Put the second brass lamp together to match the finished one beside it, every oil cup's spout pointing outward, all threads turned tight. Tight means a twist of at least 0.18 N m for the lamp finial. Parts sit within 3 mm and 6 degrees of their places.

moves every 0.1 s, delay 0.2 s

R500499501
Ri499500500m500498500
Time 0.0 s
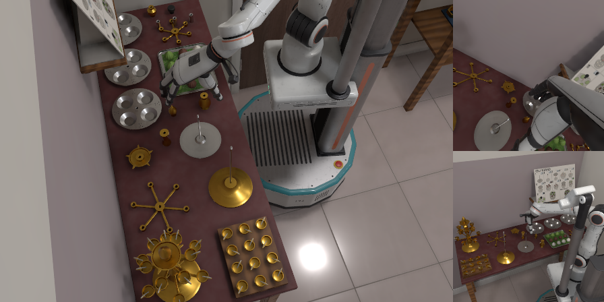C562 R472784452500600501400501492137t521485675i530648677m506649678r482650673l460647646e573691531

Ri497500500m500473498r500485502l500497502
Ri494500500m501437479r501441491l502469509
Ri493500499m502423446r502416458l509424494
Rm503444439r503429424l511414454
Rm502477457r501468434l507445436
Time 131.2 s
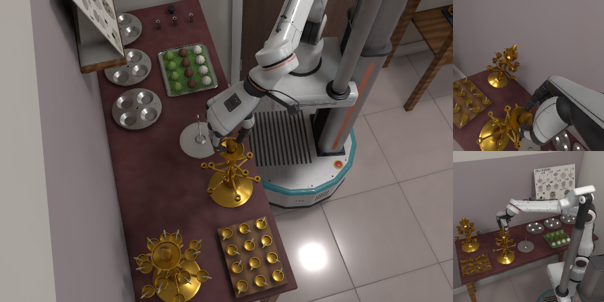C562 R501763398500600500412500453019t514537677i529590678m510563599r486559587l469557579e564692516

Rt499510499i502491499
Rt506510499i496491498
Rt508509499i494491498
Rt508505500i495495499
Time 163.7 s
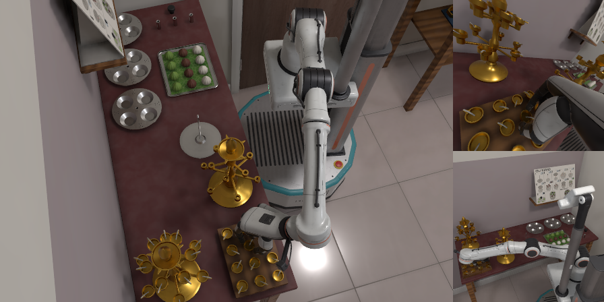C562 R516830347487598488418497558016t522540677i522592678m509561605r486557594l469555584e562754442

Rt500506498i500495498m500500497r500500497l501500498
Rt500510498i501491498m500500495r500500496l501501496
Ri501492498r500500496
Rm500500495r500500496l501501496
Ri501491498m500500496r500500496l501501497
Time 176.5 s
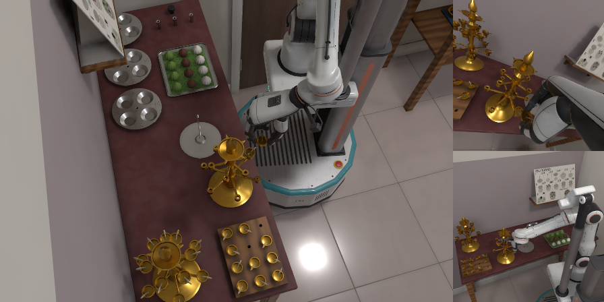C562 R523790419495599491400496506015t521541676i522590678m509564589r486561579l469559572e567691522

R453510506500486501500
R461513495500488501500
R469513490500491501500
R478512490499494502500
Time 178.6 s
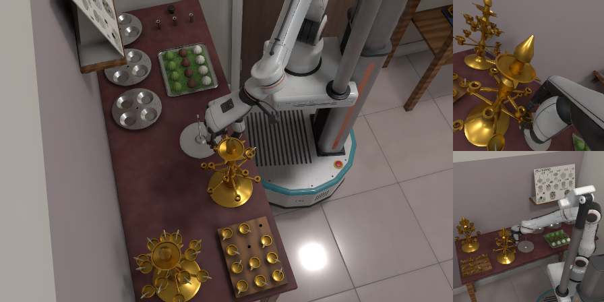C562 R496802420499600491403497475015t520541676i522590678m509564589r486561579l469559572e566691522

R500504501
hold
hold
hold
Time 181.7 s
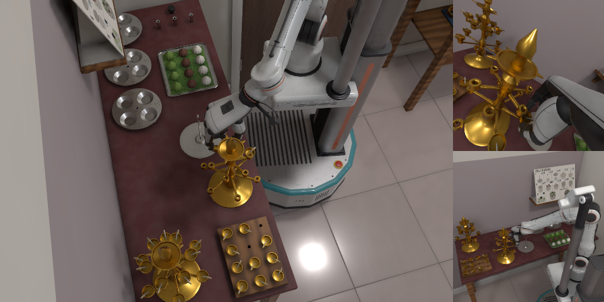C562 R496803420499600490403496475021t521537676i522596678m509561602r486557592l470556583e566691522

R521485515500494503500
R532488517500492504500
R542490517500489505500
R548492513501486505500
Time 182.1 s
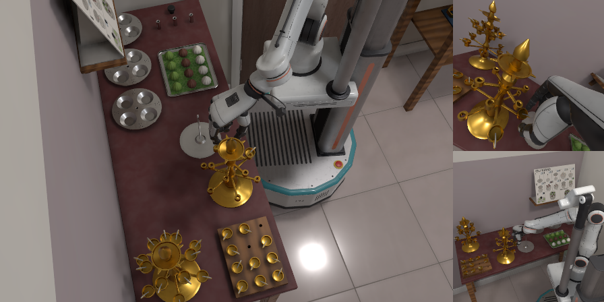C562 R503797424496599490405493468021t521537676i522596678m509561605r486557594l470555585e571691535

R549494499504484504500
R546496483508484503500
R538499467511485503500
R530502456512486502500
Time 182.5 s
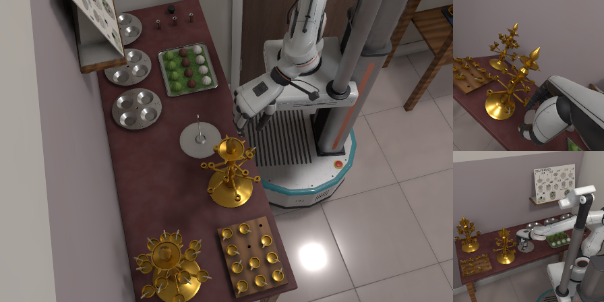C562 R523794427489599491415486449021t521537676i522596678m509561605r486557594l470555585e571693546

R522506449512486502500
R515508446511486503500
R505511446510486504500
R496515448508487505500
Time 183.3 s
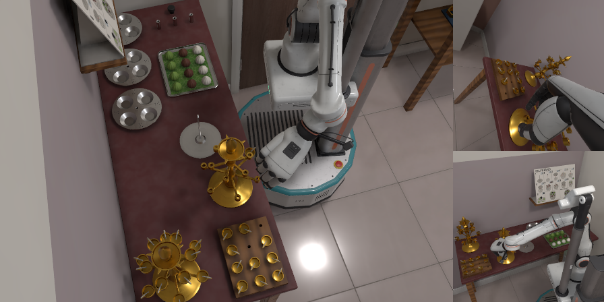C562 R532802386473595516444498417021t521537676i522596678m509561605r486557594l470555585e566696497

R472526461500491505500
R473526465500493505500
R477525471499495505500
R481523478498496504500
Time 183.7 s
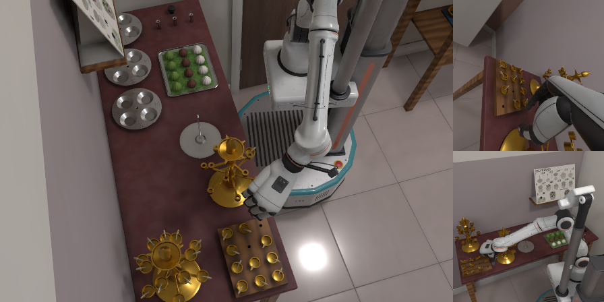C562 R522812370466592517455500411021t521537676i522596678m509561605r486557594l470555585e563702483

R487521487
R492517493
R496509497498499501500
hold
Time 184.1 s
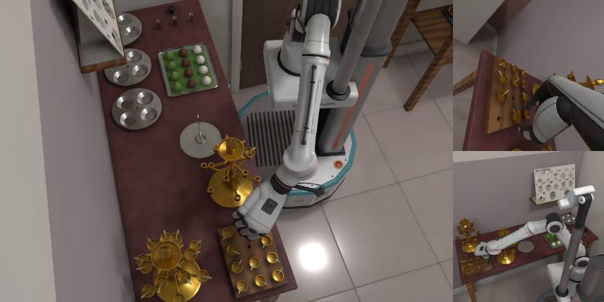C562 R514822360461591516460499408021t521537676i522596678m509561605r486557594l470555585e560710472

R500499501
hold
R500501501
R501504502499501500500
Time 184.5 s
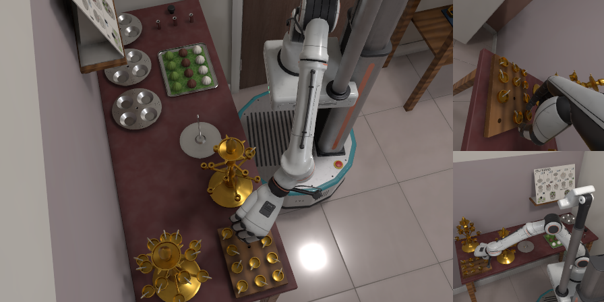C562 R513824359460591514461497408021t521537676i522596678m509561605r486557594l470555585e560711471

R501507503
R501509502
R500510501
R500508501500500501500
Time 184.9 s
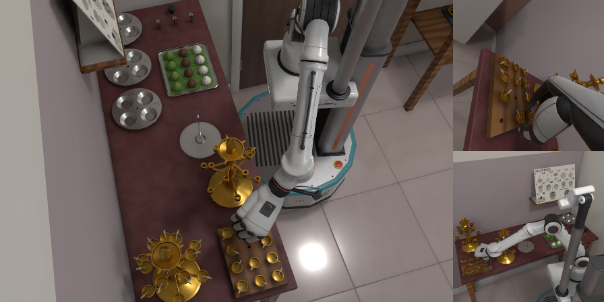C562 R513826360460591513460496408021t521537676i522596678m509561605r486557594l470555585e560711471

R500506501
R500503501
R500502501
hold
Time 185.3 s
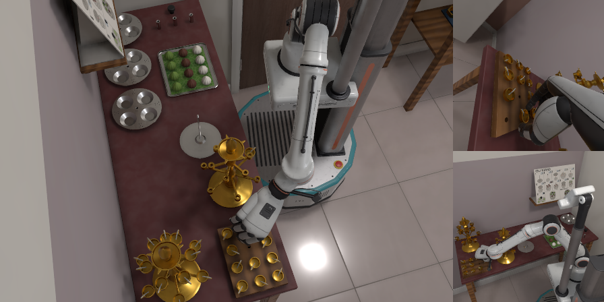C562 R513830360459590514460496408021t521537676i522596678m509561605r486557594l470555585e560713469

hold
Rt501503500i500495500
Rt501505500i500494500
Ri500494499
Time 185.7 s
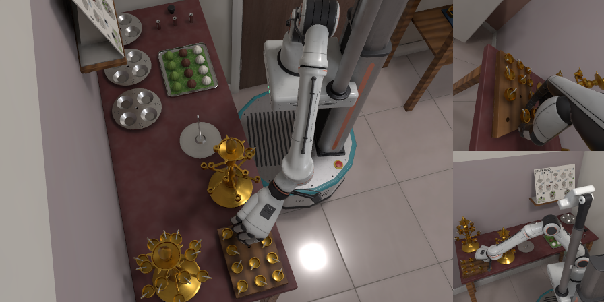C562 R513831360459590514460496408021t521537676i522596678m509561605r486557594l470555585e560713468

Rt500499500i500493500
Ri500494500
Rt500504499i500496499r500500499l500500499
Rt501509498i501494497m500500497r500500496l500501497
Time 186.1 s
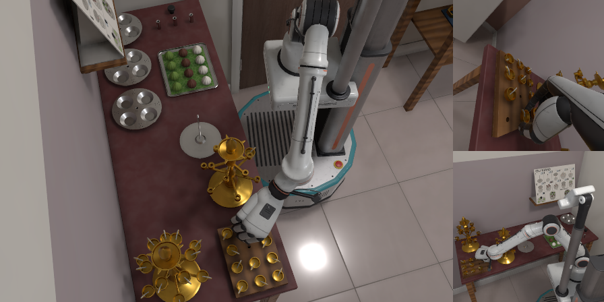C562 R513830360459590513460496408017t521538677i522590679m509561605r486557594l470555585e560713469

Rt501512498i501492497m500500495l501500496
Rt501508499i501495499r500500496l501501496
Rt501506499i500496499m500500495r500500496l501501496
Rt501505499m500500496r500500496
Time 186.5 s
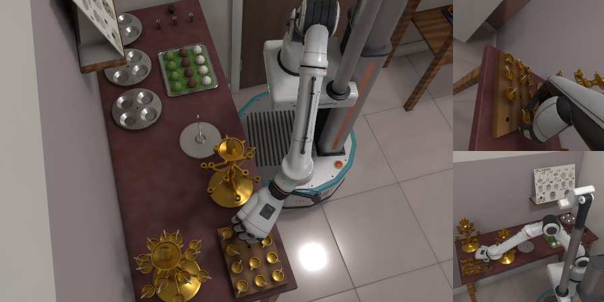C562 R513831360459590514460496408016t521539677i522589678m509562601r486557591l470555582e560713468

Ri500496499m500500496r500501496l500501497
Rm500501497
hold
R500496501m500500499r499501499
R500493501
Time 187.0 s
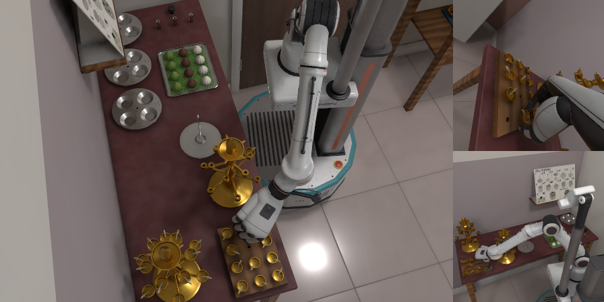C562 R513831360459590514460496408016t520539677i522589678m509562596r486558585l470557577e560713468

R500489500
R500486501
R501482503
R503479508500499499500
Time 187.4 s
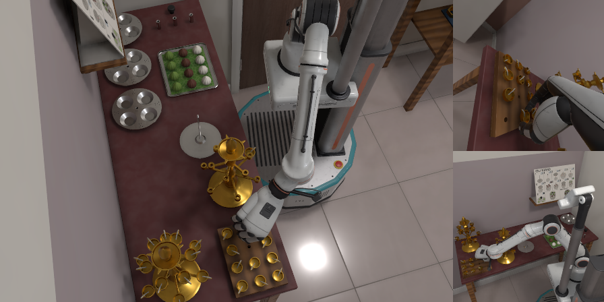C562 R513828360459590513460496408016t521539677i522589678m509563595r486558585l470557577e560712469

R507475515501497499500
R511471523501496499500
R513465529501495500500t501506499i501495499m500500499r500501499l500501499
R513462534501495501500t501507498i501494498m500501497r500501497l500501498
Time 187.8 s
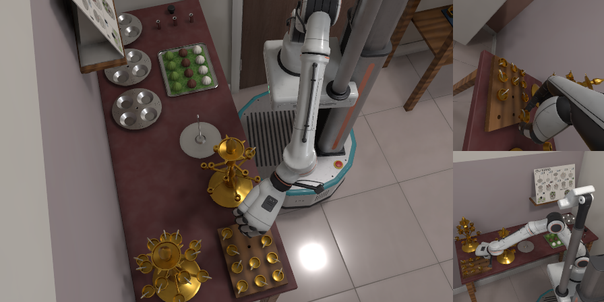C562 R515818364460591512463496407016t521539677i522589678m509562595r486558585l470557577e561705480

R513465538501495501500t501508498i501493498m500501496l500501497
R513471541501494501500t501509498i501492498m500501496r500501497
R510480538501494500500t501509498i501491497r500501497l500501498
R507488533501495499500m500500498r499502498
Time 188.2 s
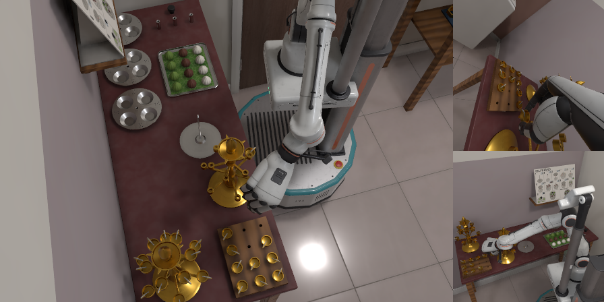C562 R520804377457590509470495405016t521540676i522589678m509563592r486559582l469558575e564697495

R504496525501496498500t501510498
R502500517501497498500i501491498
R501501509
Rt501509498i501492498r500501499
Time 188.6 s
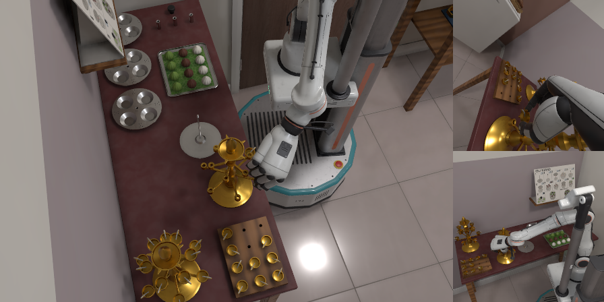C562 R523798391457590504479495402016t521540676i522589677m510564589r485561580l469559573e566692514

Rt501505499i501494499
R500500501t501504499i501496499m500500502r500499501l501499501
Rm500499504r500499503l501499502
R500502502t500504499r500499503l501499503
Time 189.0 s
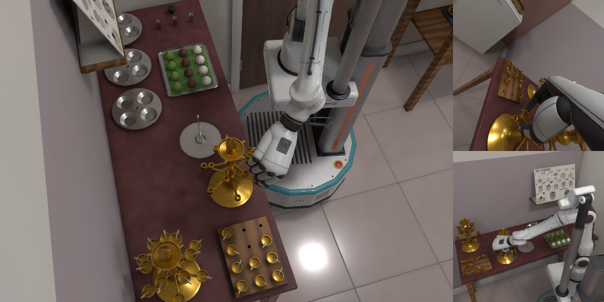C562 R523799392458590505480496402015t521540676i522589678m510564589r485561580l469559573e566692514

R500504503501499500500i500495499m500500503r500499503l501499502
R500505503
R499504502
R500504501
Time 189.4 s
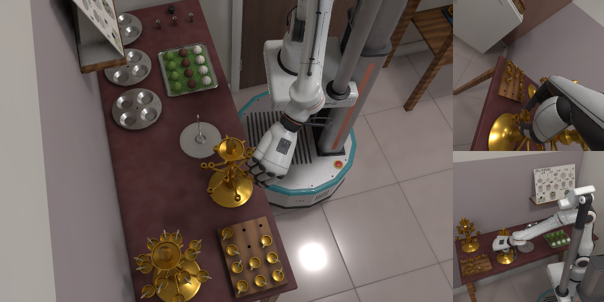C562 R523800393458590505480497402016t521540676i522590678m510563593r486559583l469558576e566692513

R500504501
R500504501
R500504501
R500504501
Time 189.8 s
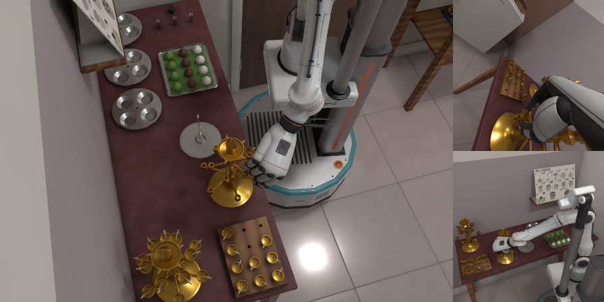C562 R523802393458590506480497402016t521540676i522590678m510563594r486559584l469558576e566692512

R500504501
R500503501
hold
hold
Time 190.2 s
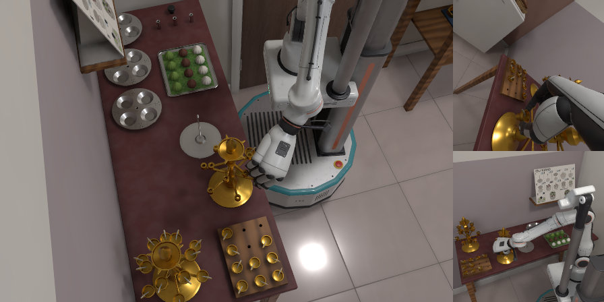C562 R523804393458590506480497402016t521540676i522590678m510563594r486559584l469558576e565692511

Rt501503499i501496499m500500501l501500501
Rt500501500i500498500l500500501
Rt500499500i500501500m500500499l500500499
Rt500499500m500500499l500500499
Rt500498500i500502500
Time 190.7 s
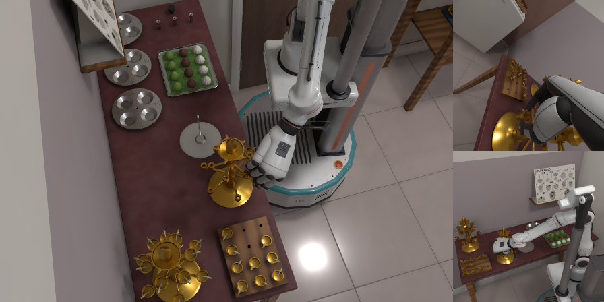C562 R523805393458590506480497402016t521540676i522590678m510563594r486559584l469558576e565692511

Rt500497500i500502500
Ri499503500
Rt501499500i500504500m500500503r500499503l500500502
Ri500503500m499501505r500500504
Rm499501506r500501505l500500502
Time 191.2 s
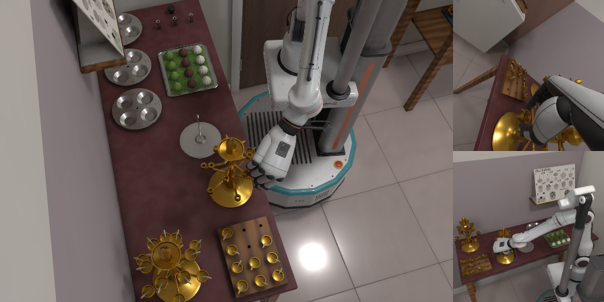C562 R523805393458590506480497402021t521536676i521594678m510563593r486559584l469558576e565692511

R499498501m499501505r500501504l501500502
R500496501m500500503r500500503l501500502
R500493501m500500503r500500502l500500502
R503488497499502499500m500500503r500499502l500500502
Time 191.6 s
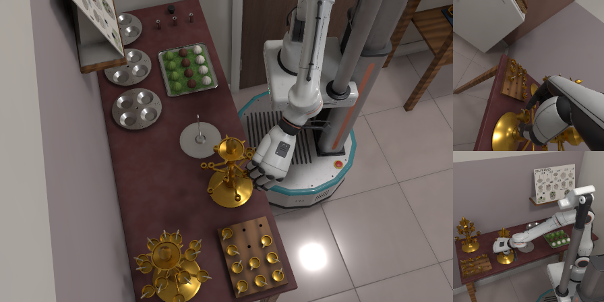C562 R523804393458590506480497402023t521537676i522597678m509563600r486559590l469557579e565692511

R505485493499505497500r500499502l500500502
R506486486499510495500m500500502l501500502
R504489480498514493500m500499502r500499502l501500502
R503492474496519491500
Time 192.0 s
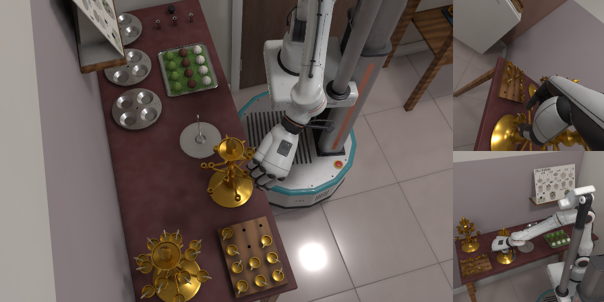C562 R525799391461592507475496403023t521537676i522597678m509563603r486558592l469557581e566692512

R502495471495522490500m500499502r500499501l500499501
R502498469494523490500l500499501
R501500469492524491500
R502502470491524492500l501499501
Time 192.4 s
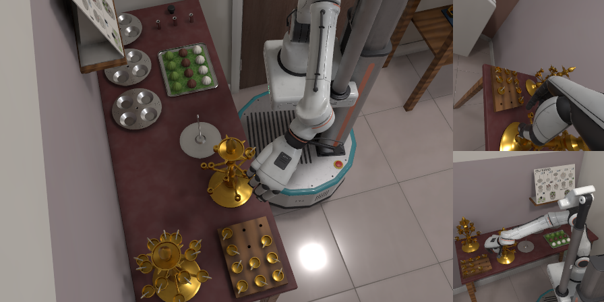C562 R527797379477597511447497415022t521537676i522597678m509562605r486557594l469557583e565695500

R503505471490524492500l501499501
R503507470490524493500
R503509471489524495500
R504510471488524496500
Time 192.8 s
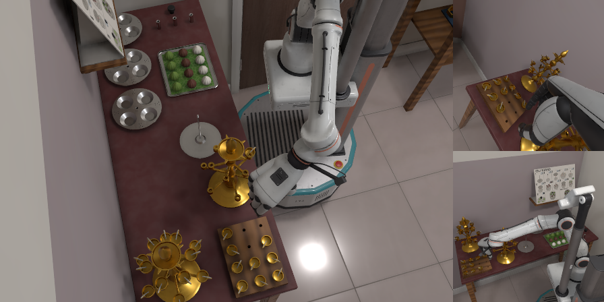C562 R530799365494600504419497442022t521537676i522597678m509562605r486557594l470555584e565701486

R506512471488523496500
R507513471488523497500
R507515471488523498500
R508517471488523500500
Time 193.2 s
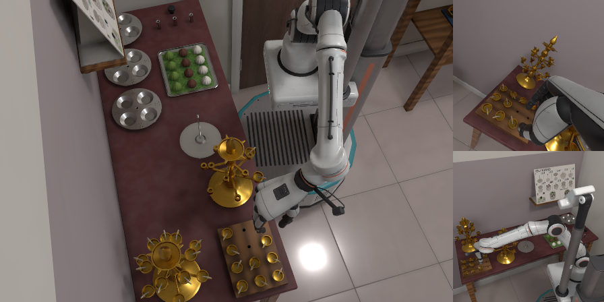C562 R532804351500599488403497475022t521537676i522597678m509562605r486557594l470555584e566709473

R507519471488523501500
R507521471489522501500
R506522472490520502500
R506522475491517502500
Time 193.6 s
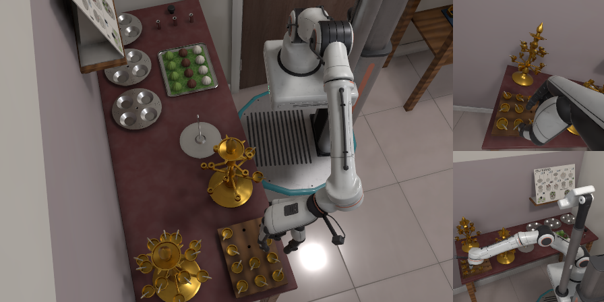C562 R535813335491595470401496516022t521537676i522597678m509562605r486557594l470555584e571728454

R505520480492514502500
R503518487495509502500
R502516492497505501500
R500509496
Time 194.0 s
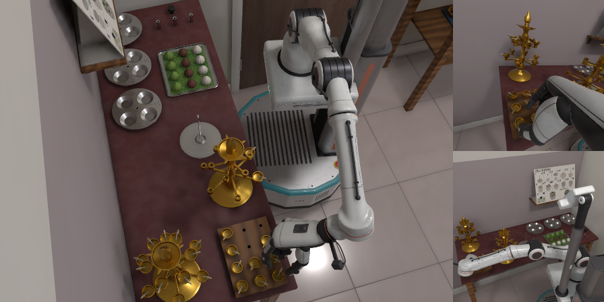C562 R537822325481591464408496538022t521537676i522597678m509562605r486557594l470555584e574750443

R499502500499500500500
hold
R500499501
hold
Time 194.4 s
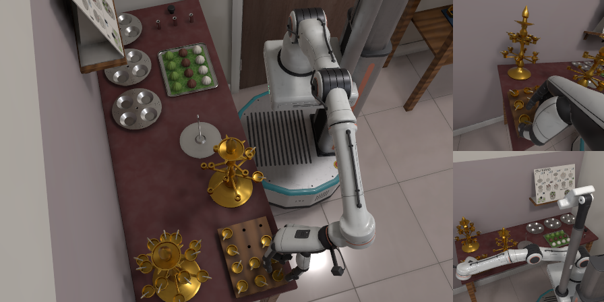C562 R537824324480591463408496540022t521537676i522597678m509562605r486557594l470555584e574753442

hold
R499502501
R498505500
R498508500
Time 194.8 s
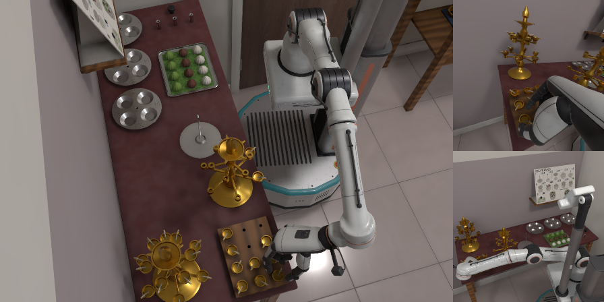C562 R537825324480591463408496540022t521537676i522597678m509562605r486557594l470555584e574754442

R499508501
R500508502
R500506502
R500504501
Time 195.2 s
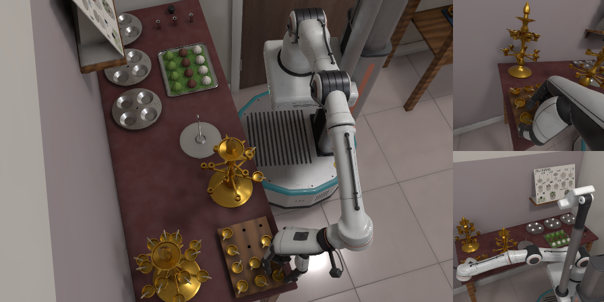C562 R537829324480591463408496540022t521537676i522597678m509562605r486557594l470555584e574756441

R500502501
hold
hold
hold
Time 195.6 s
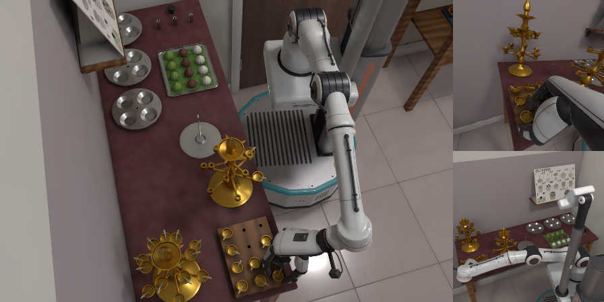C562 R537830324480591463408496540022t522537676i522597678m509562605r486557594l470555584e574757441

Rt500504501i500494500
hold
Rt500504500i500494499
Rt499506500i500493500
Rt499501499i499498499
Rt499505499i500495499m500500499r500500499
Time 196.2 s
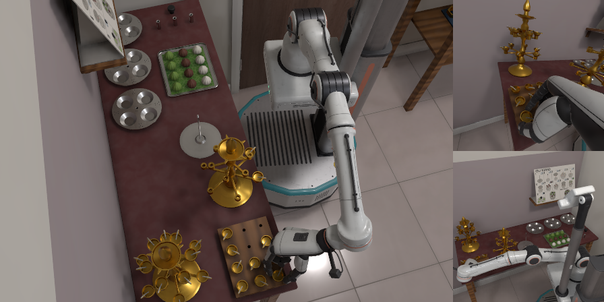C562 R537830324480591463408497539016t522540677i522591678m509562605r486557594l470555584e574756441

Rt500509497i501492497m500500496r500500496l500501497
Rt501512497i502490497l501501496
Rm500500495r500500496
Rt500507499i501494499m500500495r500500496l501501496
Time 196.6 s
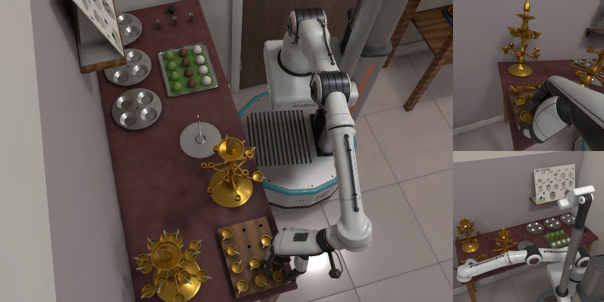C562 R537830324480591463408497540015t522540677i522590678m509562604r486557593l470556584e574756441

Rt500504499i500496499r500500496
Rm500500496r500501496l500501497
Rm500500496r500501497l500501498
R500498502t500505499r500502498
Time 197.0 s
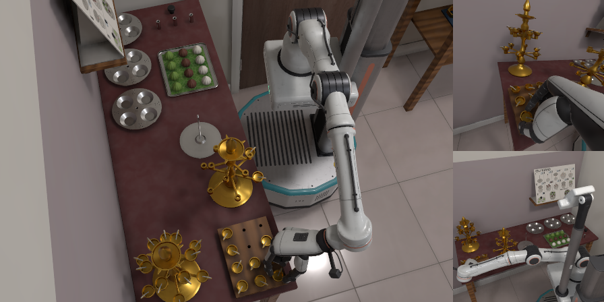C562 R537830324480591463408497540015t522541677i522590678m509562598r486557587l470557578e574756441

R500496502
R500492501
R499488501
R499485504499501500500
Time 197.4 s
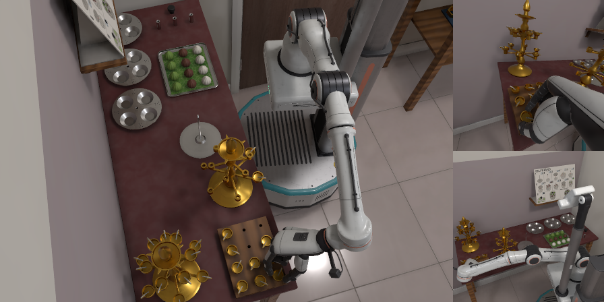C562 R537829324480591463408496540015t521540677i522590678m510562594r486559585l470558576e574756441

R500482509500502500500
R500479517500504500500
R500477528500506500500m499500501
R499476538500508500500
